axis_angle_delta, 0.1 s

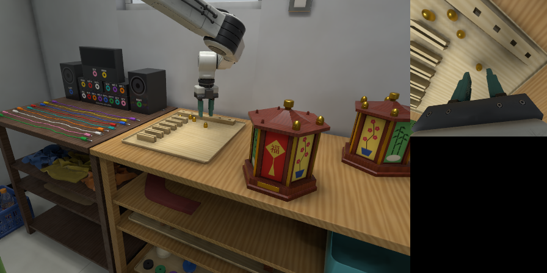R 822 -47 71, 0 0 -100, 73 -68 0, 36. Base. Camera -140 -536 415, 82 42 -39, 46 -89 3

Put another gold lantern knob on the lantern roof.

position: 0.0 0.0 -0.5
base: 0.0 0.0 0.0
